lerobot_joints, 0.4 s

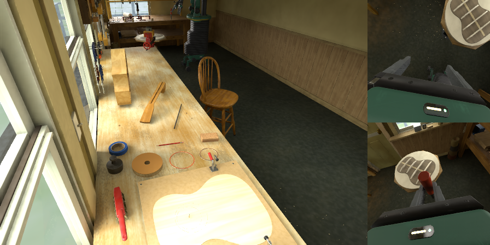R joints 20 -9 16 140 49 6 -50, 490 -204 308, 71 0 -71, 0 -100 0, 25. L joints 92 20 85 106 -21 58 -2, 464 332 333, 25 0 -97, 0 -100 0, 110. Torso joints 716. Base. Camera 1536 4797 895, -21 -81 -55, -97 25 0
{"right_j1.pos": 19.7, "right_j2.pos": -9.3, "right_j3.pos": 16.1, "right_j4.pos": 139.8, "right_j5.pos": 49.4, "right_j6.pos": 6.1, "right_j7.pos": -50.3, "right_grip.pos": 22, "left_j1.pos": 92.3, "left_j2.pos": 20.3, "left_j3.pos": 84.9, "left_j4.pos": 106.2, "left_j5.pos": -20.8, "left_j6.pos": 58.3, "left_j7.pos": -1.6, "left_grip.pos": 100, "t1.pos": 716.2, "forward.pos": 0.0, "left.pos": 0.0, "turn_left.pos": 0.0}

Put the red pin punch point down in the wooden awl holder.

{"right_j1.pos": 19.9, "right_j2.pos": -9.4, "right_j3.pos": 16.4, "right_j4.pos": 139.8, "right_j5.pos": 49.2, "right_j6.pos": 6.1, "right_j7.pos": -50.0, "right_grip.pos": 0, "left_j1.pos": 92.3, "left_j2.pos": 20.4, "left_j3.pos": 84.8, "left_j4.pos": 106.2, "left_j5.pos": -20.8, "left_j6.pos": 58.3, "left_j7.pos": -1.6, "left_grip.pos": 100, "t1.pos": 716.3, "forward.pos": 51.3, "left.pos": -112.3, "turn_left.pos": -0.3}
